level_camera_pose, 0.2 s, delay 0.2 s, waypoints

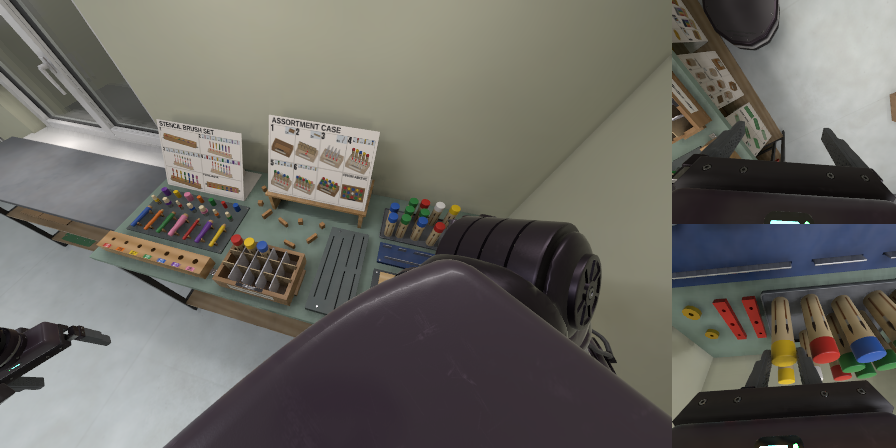R 444 707 479, 15 82 55, -97 0 26, 35. L -557 565 49, 0 100 0, -76 0 -65, 110. Base. Head -41 54. Camera 1633, 0 81 58, 100 0 0
R611677370515582555403500526035 L361641262500600500424500435110 B500500500 E500500

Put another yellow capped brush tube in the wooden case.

R611662370515583554404500527031 B500501500
